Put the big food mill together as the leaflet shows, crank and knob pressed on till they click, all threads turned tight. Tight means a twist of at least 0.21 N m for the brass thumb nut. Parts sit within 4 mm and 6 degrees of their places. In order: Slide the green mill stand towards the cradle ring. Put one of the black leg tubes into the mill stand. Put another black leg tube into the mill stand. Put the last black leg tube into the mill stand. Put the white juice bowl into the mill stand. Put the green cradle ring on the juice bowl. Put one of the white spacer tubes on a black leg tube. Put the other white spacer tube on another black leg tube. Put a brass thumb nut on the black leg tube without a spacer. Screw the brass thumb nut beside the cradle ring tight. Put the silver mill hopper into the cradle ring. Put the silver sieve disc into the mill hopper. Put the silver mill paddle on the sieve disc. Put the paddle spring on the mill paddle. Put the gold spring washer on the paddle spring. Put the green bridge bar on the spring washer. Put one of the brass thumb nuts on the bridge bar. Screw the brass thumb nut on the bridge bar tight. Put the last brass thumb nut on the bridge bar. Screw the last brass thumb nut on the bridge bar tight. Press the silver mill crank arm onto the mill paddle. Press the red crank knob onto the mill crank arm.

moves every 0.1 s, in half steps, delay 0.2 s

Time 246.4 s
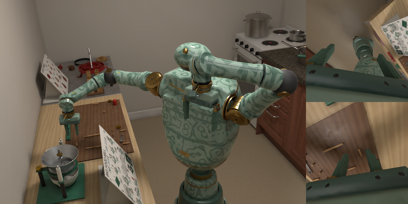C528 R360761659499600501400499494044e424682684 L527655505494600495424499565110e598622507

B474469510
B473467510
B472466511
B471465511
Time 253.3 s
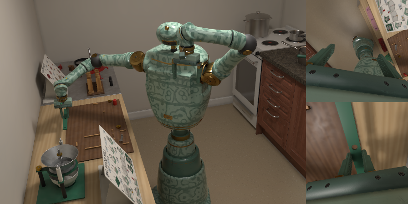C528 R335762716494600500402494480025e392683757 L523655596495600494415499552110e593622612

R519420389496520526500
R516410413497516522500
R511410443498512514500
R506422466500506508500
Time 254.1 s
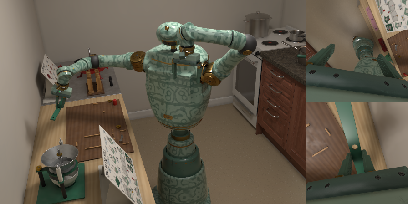C528 R340727684469595501405469501025e389682748 L523655596495600494415499552110e593622612

hold
hold
hold
R501500502
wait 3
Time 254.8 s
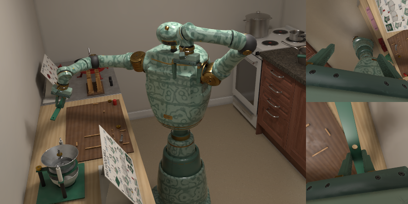C528 R340728684469595501405469500025e389682748 L523655596495600495415499552110e593622612

B501501501
B504503502
B508506505
B512510508
B516514510
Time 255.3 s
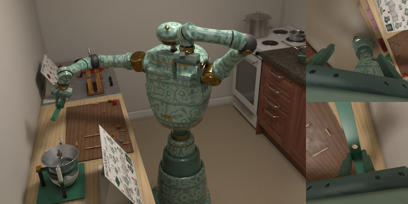C528 R340728683469595501405469500025e389682747 L523655596495600494415499552110e593622611

B520517512
B523519514
B525521516
B527523518
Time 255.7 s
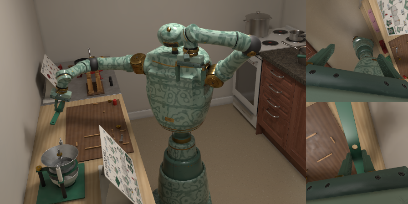C528 R341728672469595500405469498025e389682735 L527655589495600494413499550110e597622605

B529525519
B530526519
B531526519
B531526519
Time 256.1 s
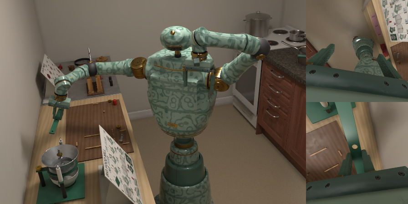C528 R346728646469595499405469493025e389682714 L536655573496600494411499545110e604622594

B529525518
B528523518
B526522517
B523520515
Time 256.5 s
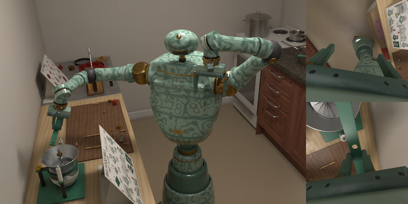C528 R352728619469595497406469487025e392682690 L545655557496600494408499540110e613622582

B520517512
B517514510
B513511508
B509507506
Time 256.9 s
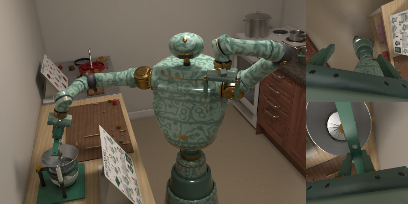C528 R358728599469595496407469483025e394682671 L554655545496600494407499536110e620622573

B504503503
R499498504498500499500
hold
hold
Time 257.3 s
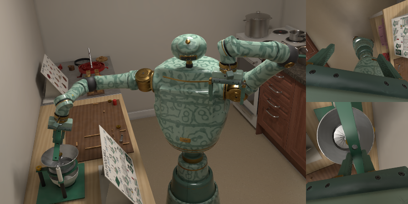C528 R360728590469595495407469481025e395682663 L558655540496600494406499534110e623622570

hold
hold
R500502500
R500506500
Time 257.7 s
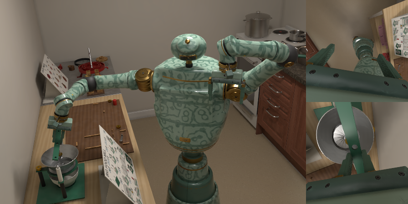C528 R360728591469595495407469482025e396682664 L557655541496600494406499534110e623622570

R502510501502500501500
R502512499
R502510499502500501500
R501508498
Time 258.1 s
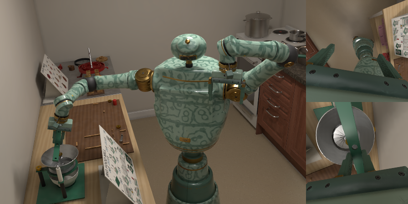C528 R360729591469595495407469482025e395683663 L557655541496600494406499534110e623622570

hold
hold
hold
hold
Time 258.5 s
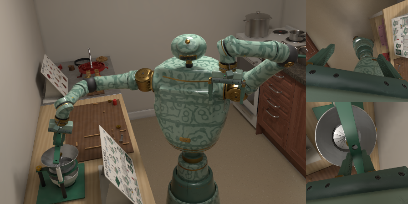C528 R360731590469595496407469481025e395683663 L557655541496600494406499534110e623622570

hold
hold
R502496501
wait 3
R499502502502500501500
R501504502
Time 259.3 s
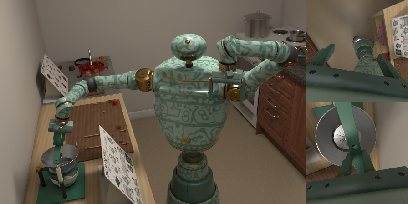C528 R360731590469595496407469481025e395683663 L557655541496600494406499534110e623622570

R502504501
R502504501501500502500
R501506502
R501510502500500500500
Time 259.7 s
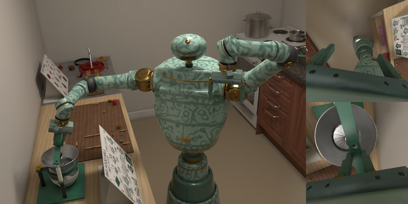C528 R360732591469595497407469481025e395683662 L557655541496600494406499534110e623622570

R502512501
R502512501
R502510501
R502506501
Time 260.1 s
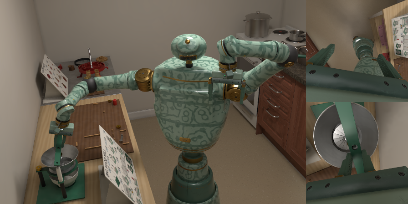C528 R360734591468595498407468481025e395684662 L557655541496600494406499534110e623622570

R500506500
R500506500
R500506500501500498500
R499504502502500492500
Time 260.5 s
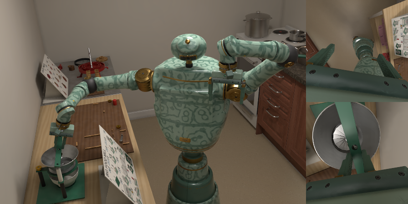C528 R360736591468595497407468481025e396684662 L557655541496600494406499534110e623622570

R499504502503500482500
R502504501506500475500
R502500501504500480500
hold
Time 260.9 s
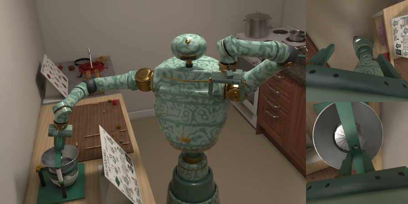C528 R360738591477597499405477481025e395685661 L557655541496600494406499534110e623622570

hold
hold
R502500501499498496500
R502504501498498493500
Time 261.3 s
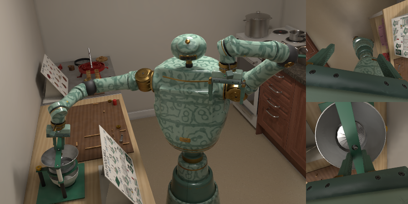C528 R360738591483599501403484481025e395685658 L557655541496600494406499534110e623622570

R502506501
R501506502501498498500
R502504501502498492500
R502504501502500488500
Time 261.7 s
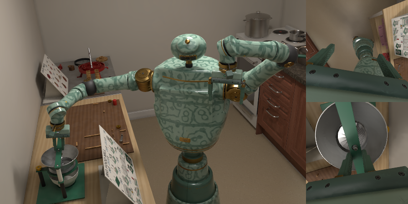C528 R360739591486599500403486481025e395686658 L557655541496600494406499534110e623622570

R500506500502500486500
R499504502503500489500
R500502500503500490500
R500502500
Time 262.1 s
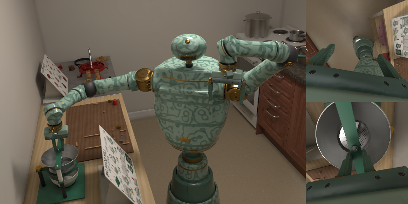C528 R360740591494600501402494480025e395686656 L557655541496600494406499534110e623622570

R500502500499500498500
hold
R499500502502500501500
hold
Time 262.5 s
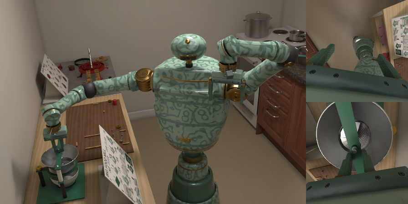C528 R360741591498600502402499480025e395687654 L557655541496600494406499534110e623622570

hold
R501500502502500501519
hold
hold
hold
